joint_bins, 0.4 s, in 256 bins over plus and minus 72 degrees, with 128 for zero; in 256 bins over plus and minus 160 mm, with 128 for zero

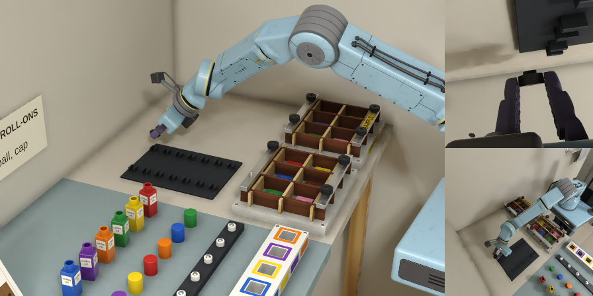R joints -20 60 -28 74 77 27 99, 812 90 46, 65 16 -74, -25 97 -1, 25. Torso joints 455. Camera -123 1366 855, 45 -75 -48, -86 -52 1

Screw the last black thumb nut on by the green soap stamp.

130 107 143 162 148 127 81 0 128
